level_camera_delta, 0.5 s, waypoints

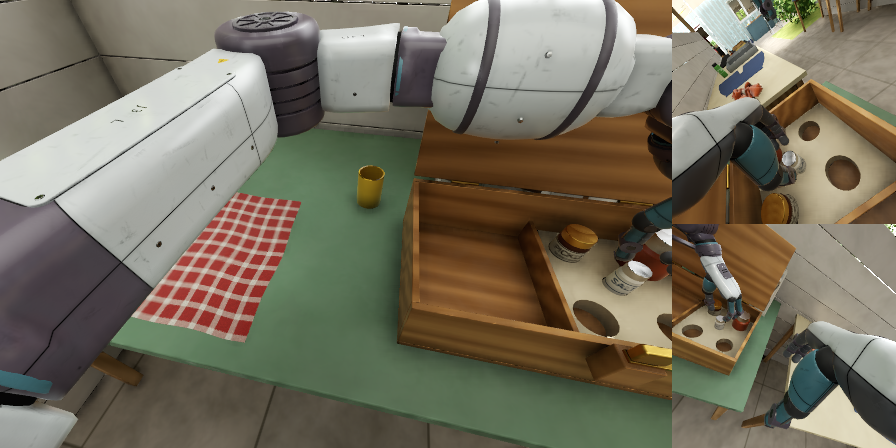R 641 161 -25, 0 100 0, 33 0 94, 100, tips 21 -2 154, 30 118 154, 6 118 154. L 467 319 240, 0 100 0, -95 0 33, 42, tips 21 -26 153, 30 -87 154, 6 -88 155. Base. Camera 441, 0 72 69, 100 0 0

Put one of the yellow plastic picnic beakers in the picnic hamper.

R501501500500500500501t500500500m500500500 L430430520499464500540t500520500i500478500m500478500 B500500500
